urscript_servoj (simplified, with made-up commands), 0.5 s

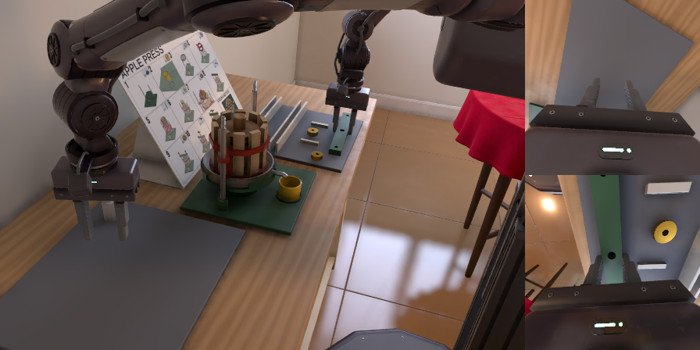R joints 73 68 -123 94 -41 -9 17, 355 -401 27, 0 0 -100, 99 12 0, 32. L joints 95 48 -125 75 -61 11 53, 533 373 164, 0 0 -100, 91 42 0, 42. Torso joints 823. Base. Camera 99 827 663, 31 -78 -55, -92 -40 5
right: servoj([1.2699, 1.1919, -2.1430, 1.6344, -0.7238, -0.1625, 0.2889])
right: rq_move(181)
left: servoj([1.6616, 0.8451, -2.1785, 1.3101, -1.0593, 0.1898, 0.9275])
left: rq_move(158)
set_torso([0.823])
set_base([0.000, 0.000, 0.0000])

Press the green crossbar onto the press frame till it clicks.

right: servoj([1.4282, 1.2543, -2.0866, 1.8768, -0.9494, -0.2296, 0.4442])
right: rq_move(206)
left: servoj([1.6588, 0.8442, -2.1789, 1.3075, -1.0565, 0.1901, 0.9269])
set_torso([0.824])
set_base([0.000, 0.000, 0.0002])
